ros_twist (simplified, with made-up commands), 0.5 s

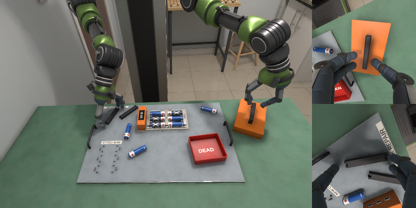R 419 -109 33, 0 0 -100, -90 44 0, 100, tips 0 -59 145, 12 58 147, -12 58 147. L 438 440 99, -6 -13 -99, 41 90 -15, 27, tips 0 23 146, 12 -22 146, -12 -22 146. Base. Camera 923 120 574, -71 -6 -70, -3 100 -6

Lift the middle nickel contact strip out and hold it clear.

right_twist: {linear: {x: 0.000, y: 0.000, z: 0.018}, angular: {x: 0.00, y: 0.00, z: 0.00}}
right_gripper: {position: 0.101}
right_thumb: {thumb_x: 0.000, thumb_y: 0.000, thumb_z: 0.000}
right_index: {index_x: 0.000, index_y: 0.000, index_z: 0.000}
right_middle: {middle_x: 0.000, middle_y: 0.000, middle_z: 0.000}
left_twist: {linear: {x: 0.000, y: 0.000, z: 0.000}, angular: {x: 0.00, y: 0.00, z: 0.00}}
left_gripper: {position: 0.027}
left_thumb: {thumb_x: 0.000, thumb_y: 0.000, thumb_z: 0.000}
left_index: {index_x: 0.000, index_y: 0.000, index_z: 0.000}
left_middle: {middle_x: 0.000, middle_y: 0.000, middle_z: 0.000}
cmd_vel: {linear: {x: 0.000, y: 0.000}, angular: {z: 0.000}}
